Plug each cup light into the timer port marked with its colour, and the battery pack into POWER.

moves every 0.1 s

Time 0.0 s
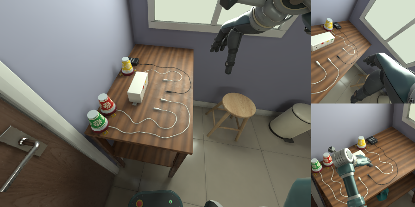C551 R550557340500600500495500600096t515488623i521606624m504606625r487607622l472604602e614550280

R499499499
Rm500498500
Ri498500500m500481499r500489501l500498501
Ri496500500m500456485r500458494l502476507
Ri495500500m502445462r502437467l506446496
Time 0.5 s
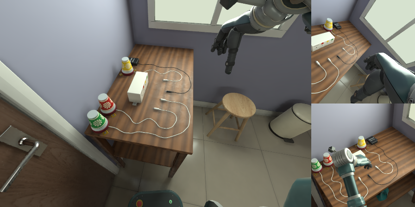C551 R550557340500600500495500600086t515488623i518605624m504572617r487576620l473589608e614550280

Rm502460456r503450448l507439468
Ri498500500l505462455
Rl501489465
Rm500499494l500500486
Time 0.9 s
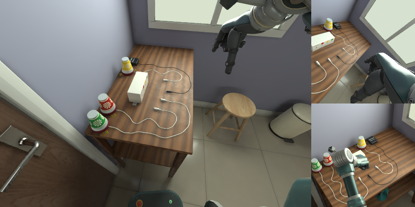C551 R550557340500600500495500600072t515488623i515605624m506543579r490539571l478538564e614550280

Ri500499500m500500495r500501495l500501494
R498501499t500506501i500494501
R496503500500501500500t500511501i500489501
R493506503500502500500t500512501i500486498
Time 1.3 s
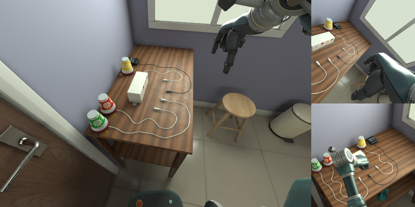C551 R550558341500600500496500600059t515496624i516596625m506544574r490540566l478539560e614550280

R490510506500503500500t500511499i500486492
R487515509500503500500t500511493i500487484
R483520512500503499500t500512485i500489485
R481524514501503499500t501510484i501490491
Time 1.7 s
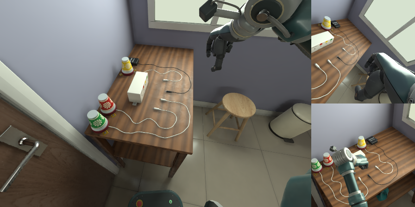C551 R544564345500600500500500600034t516512614i516578609m506544574r490540566l478539560e611551284

R479526515501503500500t501509489i502489498
R479528514500503500500t501512495i501495500
R480528514500504500500t501510498i501495500
R480528515500504500500t500503500i500496500
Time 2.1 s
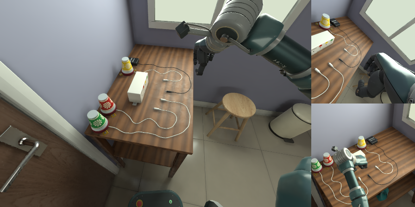C551 R537576351500600500505500600017t517524606i517569608m506544574r490540566l478539560e606555291

R480528515501503500500t500499500
R480529514501503500500t500499500
R481529513501503500500t500503500
R482530513500503500500t500504500
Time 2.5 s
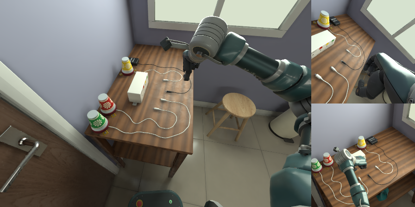C551 R530586357500600500508500600016t517524607i517567608m506543574r490540566l478539560e600560297

R482531513500503500500t500504499i501496498m500500499r500500499l500501499
R483531512500504500500t500502500i500500499m501500500
R483531511501503500500i500501500m500500501
R484531511501503500500l501500500
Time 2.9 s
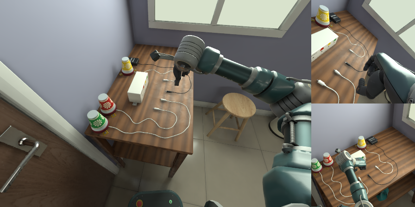C551 R523601363500600500513500599012t517527607i518566607m506543574r490540566l478540559e594566302

R485533511500503500500r500500501
R486533510500504500500
R487534508
R488534507501503500500
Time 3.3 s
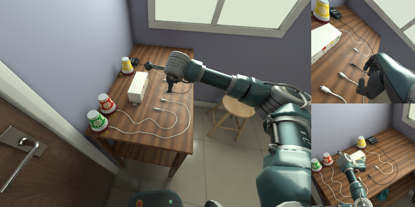C551 R517615367500600500518500598013t517527607i518567608m506543575r490540566l479539559e588572305

R490535507501503499500
R492534505501504500500
R494533503500504500500
R496527502500503500500
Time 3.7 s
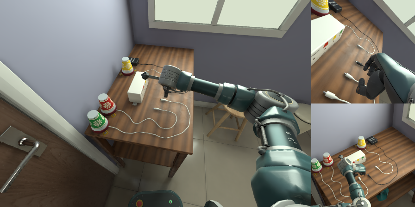C551 R515628369500600499523500597013t517527607i518567608m506543575r490540566l479539559e584578306

R497522501500502500500
R498514500501502500500
R499509499
R499503499
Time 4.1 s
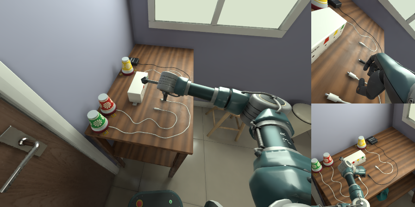C551 R514634370500600500525500597013t517527607i518567608m506543575r490540566l479539559e582581306

hold
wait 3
R499499498
hold
R499499498
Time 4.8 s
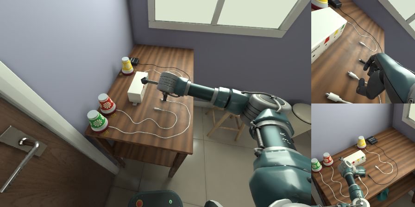C551 R514634370500600500525500597013t517527607i518567608m506543575r490540566l479539559e582581306

R499499499
hold
hold
R499503500
R498509501
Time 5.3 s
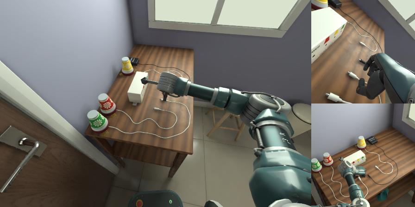C551 R514635370500600500525500597013t517527607i518567608m506543575r490540566l479539559e582582306

R498518501
R498525501
R498527501500499500500
R498523500
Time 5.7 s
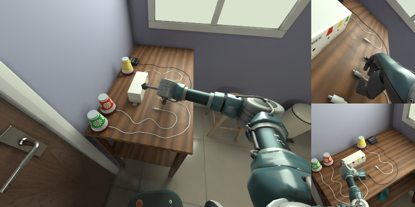C551 R513644371500600500524500597013t517527607i518567608m506543575r490540566l479539559e580585306

R499516499
R500509499
R500504499
R499501499
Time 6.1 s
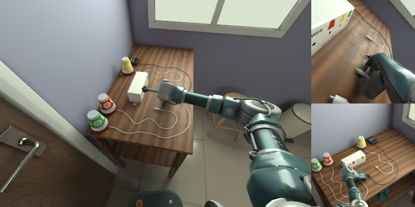C551 R514648371500600500524500597013t517527607i518567607m506543575r490540566l479539559e580587305

hold
hold
R499500499500501499500t501503500i500497501
R499500499500502499500t501505500i500495501
hold
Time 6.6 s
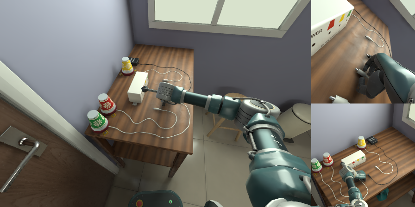C551 R514648371501600500526500597008t518531607i518564608m506543574r490540566l479539559e579587306

Ri500495500
Ri501495500
Rt500501500i501495500
Rt500502500i501495500
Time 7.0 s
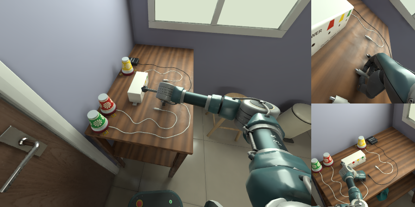C551 R514648371501600500526500597003t518533607i519559608m506543574r490540566l479539559e579587306

R499500499t499503500i500495500
R499498499t500504497i500496497m500500499r500500499
R499495500t502516490i503486490m500500497r500500497l500500498
R497488506500500501500t504525482i506478482
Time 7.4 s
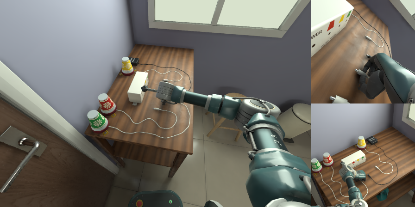C551 R513647371501600500526500597000t518536605i519556607m506543572r490540565l479539558e579587306

R494483513t504526481i506476481m500500497r500500497l500500497
R490482523t504526483i506475481m500500497r500500497
R488484532501499501500m500500497r500500497l501501498
R485487541i506474480m500500497r500500497l501501498
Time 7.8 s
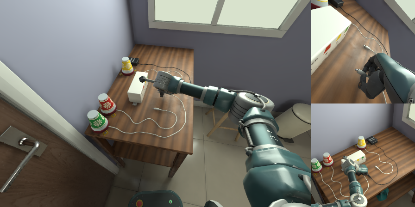C551 R510641380499600500525500597000t517537604i519557607m506543569r490540562l479540556e574584310

R484491544501500501500i506474479m500500497r500500497l500501498
R483494542500500501500
R484496537501499502500m500500497r500501497l500500498
R485498529
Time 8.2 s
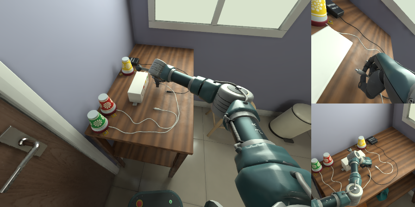C552 R503639398497600500524501597000t517538605i519557607m506543565r491541558l479541553e560581315

R486500520i506474478m500501498l500501498
R489500510m500501498r499501499
R493500504
hold
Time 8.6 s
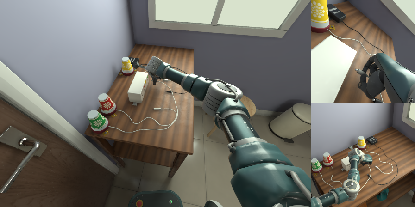C552 R500639403497600501524500597000t517538605i519557607m506544563r490542557l478542551e553580317

Rm500501499r500501499
hold
hold
R494500500
R490500501500500501500
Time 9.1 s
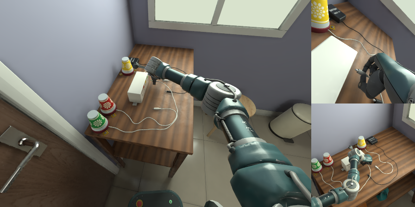C552 R498639403496600501524500597000t517538605i519557607m506545562r490542556l478542551e552580317

R487499501
R489499501
R490499500
R492500500
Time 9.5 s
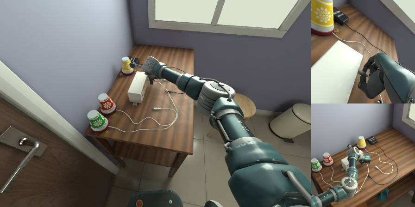C552 R495639404496600501524500597000t517538605i519557607m506545562r490542556l478542551e548580318

R493499499500501500500t505524484r500501500
R493499499500503500500
R492499499500504500500
R490499498500503500500
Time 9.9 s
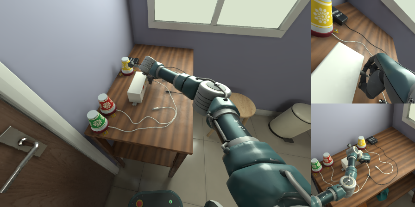C552 R493639404496600501528501596000t517538605i519557607m506545562r490543556l478542551e544580318

R490498498
R489498499
R490498499501500500500
hold
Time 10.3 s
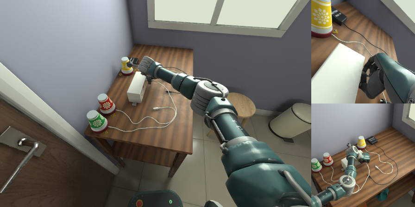C552 R492639404496600501530500595000t516538605i519557607m506545562r490543556l478542551e542580318

hold
R490498497i507473477
hold
R489497496
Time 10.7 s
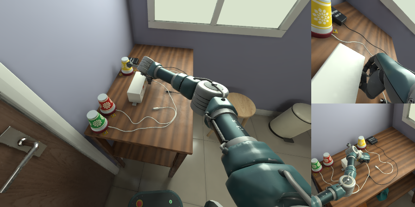C552 R492639404496600501530500595000t516538604i518557607m506545562r490543556l478542551e542580318

hold
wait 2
R488498497
R487497497
R487497496
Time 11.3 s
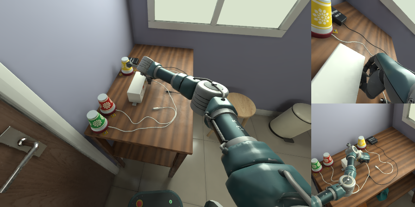C552 R491639404496600501531500595000t516538604i518557607m506545562r490543556l478542551e542580318

hold
R487498497
R487498497t507523485i507473476
Rt506524482i507474479
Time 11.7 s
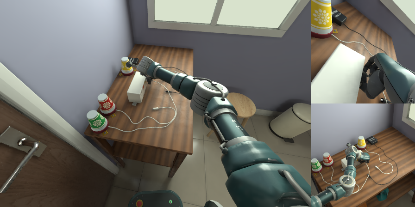C552 R491639404496600501531500595000t516538604i518558607m506545562r490543556l478542551e541580318

hold
R488498497t505519487i505479485
R493498497t502507496i502492496
R498499498t501499500i500499500
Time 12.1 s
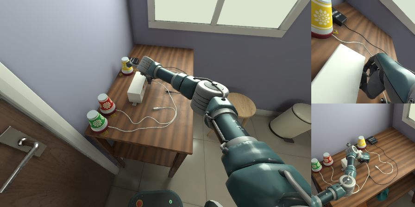C552 R492639404496600501531500595000t515538605i519558608m506545562r490543556l478542551e542580318

R499500498t501499500i500501500
R499500498t501498500
R503499498499500498500t501498500i500501499
R508499498499502497500t500498500i500501499
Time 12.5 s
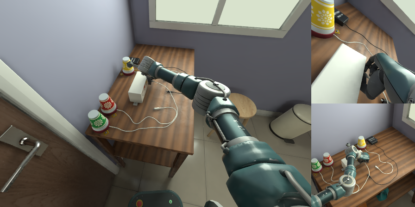C552 R493639404497600501530500595003t516535605i518560608m506545562r490543556l478542551e544579318

R511499499499502497500t500498500e500502499
R510499499t500499500
R506499498500501499500
Rm500500501r500499501l500500501
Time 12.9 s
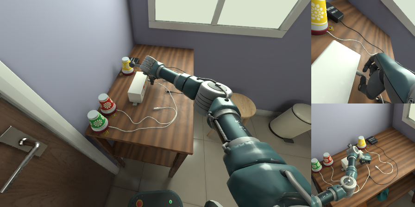C552 R497639404499600500532500595005t516534605i518561608m506545562r490543556l478542551e545580318

R499499499500500499500t501500501m500499505r500498503l501498503
Rm500498507r500497504l501497503
Rt502499501m500498508r500499506l501497504
Rt501502501i500497500m500500508r500499507l500499506
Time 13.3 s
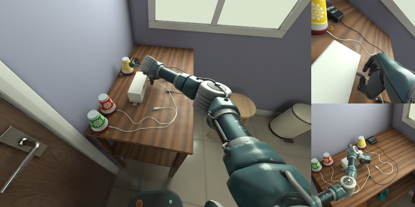C552 R497639404500600500532500595004t517533606i518561608m506543570r490540562l479538556e545580318

R499500498t501504500i501495500
R498500498t500504500
Rt500503500i500495500
Ri500495500
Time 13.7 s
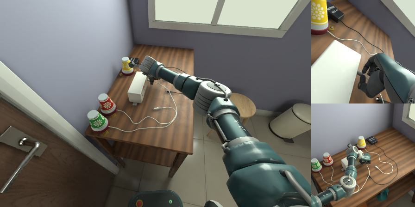C552 R496639404500600500532500595000t517537606i519555608m506544575r490540566l479539560e545580318

Ri500495500
R499499499t500498500i500499500
R498499499t501508495i502492494m500500498r500500499l500501499
R497499499t503516489i504484488m500500497r500500497l501500497
R495498499i503485489m500500497l501500497
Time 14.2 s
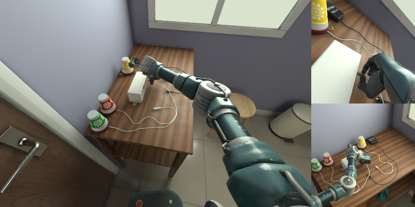C552 R496639404500600500532500595000t517537606i519553608m506544573r490540565l479539558e544580318

R493498499t503518489i503483489m500500497r500500497l501500497
R492498499i504483488m500500497r500500497
R491497499t503519487m500500497l500501498
R491497499t504520486i504483486m500500497r500501498
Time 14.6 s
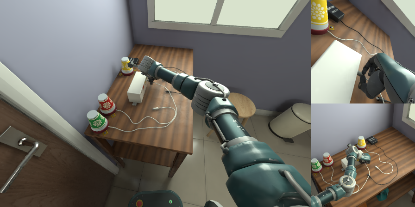C551 R495639404500600500532500595000t517537607i519553608m506544569r490540561l479539555e543580318

hold
Rt504521485i504482485m500500498r499501498l500501499
hold
Rt505522484i505481484r500501499l500501499
R489497499
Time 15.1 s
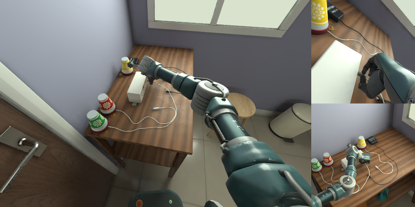C551 R495639404501600500532500595000t516537607i519553608m506544566r490541559l478541553e542580318

R487496499
R486496499t505523483i505479483m500500499r500501499l500500499
R485496499
R485496499t505524482i506478482
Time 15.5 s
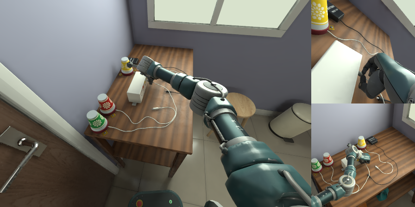C551 R494639404501600500533500594000t516537607i519553609m506544565r490542558l478541553e541580318

Rt505524481i506478480m500500499
hold
Rt505525480i506477479r499500499
R486495500
R485495500t506526479i507476478m500501499l500500499
hold
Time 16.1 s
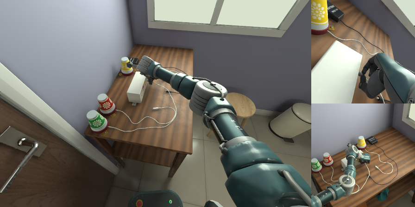C551 R494639404501600500533500594000t516537607i519553609m506544564r490542557l478541552e540580319

R484494500t506527477i507475476r500501499
R484494501
hold
Rt506528476i507474475m500500499
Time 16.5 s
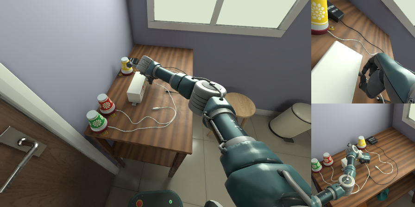C551 R494639404501600499533500594000t516538608i519553609m506545564r490543557l478541552e539579319

hold
hold
R484494501
R484493501
R483493501
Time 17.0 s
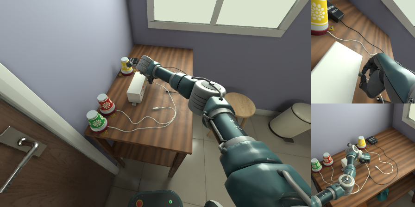C551 R493639404501600499533500594000t515538608i519554610m506545563r490543557l478541552e539579319

R483493500
hold
hold
R492496499t504516489i504484488
R499499499t500499500i500499500
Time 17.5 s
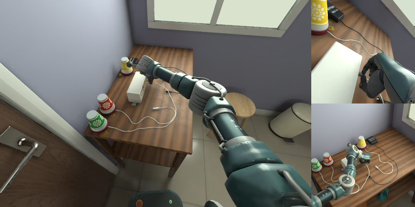C551 R494639404501600500533500595000t515538608i519554610m506545563r490543557l478541552e540579319

R501499499i500501500
Rt500498500i500502500
R497499498t500497500i500503500
R498500498t501497500i500503500
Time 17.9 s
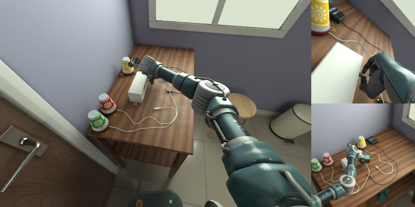C552 R495639404500600500532500595000t513536608i518556610m506545563r490543557l478541552e543579318

R500501497t503492499i499508498m500499504r500499502l500500502
R502502498t503494499i499508498m500499506r500498506l501497503
R504503498t502498499i499504498m500500506r500499504l501498505
R504502498t501502500i500500499m500500506l500500503
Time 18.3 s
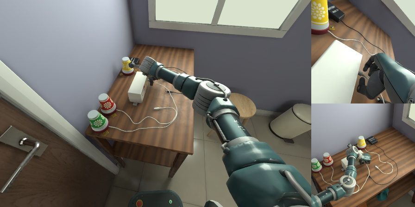C552 R496640404500600500532500595009t517530607i518564608m506544568r490541561l478539555e544580318

R502501498t501502500i500498500m500500505r500500502l501500503
Rm500499504l501500503
Rm500500502r500500502
Rr500500502l500500502
Rt500502500i500497500m500500501r500499503
